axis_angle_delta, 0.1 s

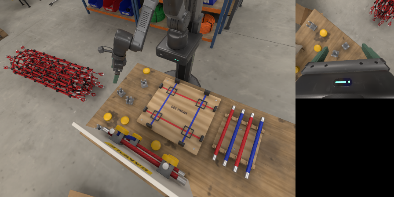R 579 -139 214, 33 -33 -88, -71 -71 0, 110. Base. Camera 887 381 817, -37 -37 -85, -54 83 -12

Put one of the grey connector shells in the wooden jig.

position: 0.0 -0.1 -0.4
base: 0.0 0.0 0.0
